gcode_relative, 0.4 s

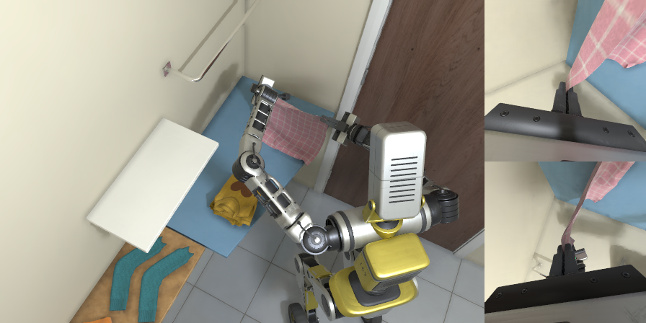R 497 12 240, 81 52 -28, -58 60 -56, 2. L 705 208 238, 74 -10 -66, -52 53 -66, 2. Base. Camera -349 546 1554, 49 -12 -86, -25 -97 0

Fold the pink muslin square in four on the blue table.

T1 G91 G1 X20.5 Y-20.8 Z-28.7 A0.0 B0.0 C0.0 S0.4
T2 G91 G1 X19.7 Y-20.1 Z-28.3 A0.5 B0.6 C0.0 S0.0
